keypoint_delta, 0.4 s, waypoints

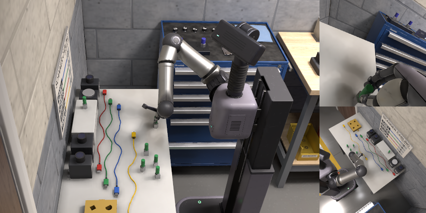R 47 1256 1412, -32 94 13, 37 0 93, 11, tips 12 26 105, 20 50 106, 5 49 106, -8 34 55. Base. Camera 1311, 3 64 77, 100 -5 0

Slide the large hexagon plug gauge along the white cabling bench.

R506492496504500510496500490t501513496i499495498m500495497r500500497 B501500500
